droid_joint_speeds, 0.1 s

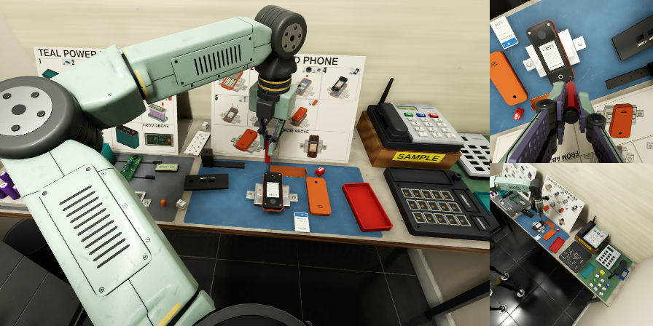R joints -55 112 78 106 66 94 -32, 677 -23 945, 1 0 -100, 39 92 0, 13. Torso joints 588. Base. Head 4 45. Camera 236 5 1319, 70 5 -71, 6 -100 0

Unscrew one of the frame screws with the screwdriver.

[-0.02, 0.03, 0.00, -0.01, -0.06, -0.04, -2.07, 1.00, -0.008, 0.000, 0.000, 0.00, 0.00, 0.00]
